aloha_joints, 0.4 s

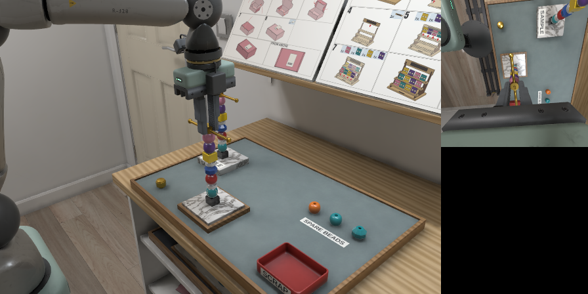R joints 21 8 -7 89 1 84 -117, 441 -205 224, 0 0 -100, 100 -1 0, 17. Torso joints 376. Camera 30 -779 525, 54 71 -44, 78 -62 -4
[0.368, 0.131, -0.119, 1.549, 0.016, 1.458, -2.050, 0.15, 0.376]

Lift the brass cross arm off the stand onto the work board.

[0.334, 0.123, -0.103, 1.448, 0.013, 1.565, -1.945, 0.00, 0.376]
